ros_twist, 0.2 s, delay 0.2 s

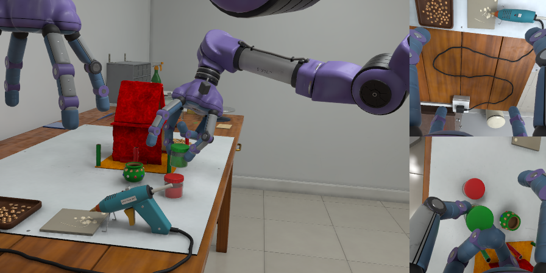R 685 -388 95, 15 40 -91, 94 -34 0, 36, tips 0 -29 180, 98 0 179, 0 27 178, 26 0 113. L 737 7 244, 0 0 -100, -40 -92 0, 195, tips 0 110 179, 110 0 179, 0 -110 179, -110 0 179. Camera 268 475 344, 37 -90 -21, -92 -39 5

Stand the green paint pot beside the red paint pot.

right_twist: {linear: {x: 0.004, y: -0.006, z: -0.046}, angular: {x: 0.00, y: 0.00, z: 0.00}}
right_gripper: {position: 0.022}
right_thumb: {thumb_x: 0.000, thumb_y: 0.000, thumb_z: 0.000}
right_index: {index_x: 0.000, index_y: 0.000, index_z: 0.000}
right_middle: {middle_x: 0.000, middle_y: 0.000, middle_z: 0.000}
right_ring: {ring_x: 0.000, ring_y: 0.000, ring_z: 0.000}
left_twist: {linear: {x: 0.000, y: 0.000, z: 0.000}, angular: {x: 0.00, y: 0.00, z: 0.00}}
left_gripper: {position: 0.195}
left_thumb: {thumb_x: 0.000, thumb_y: 0.000, thumb_z: 0.000}
left_index: {index_x: 0.000, index_y: 0.000, index_z: 0.000}
left_middle: {middle_x: 0.000, middle_y: 0.000, middle_z: 0.000}
left_ring: {ring_x: 0.000, ring_y: 0.000, ring_z: 0.000}
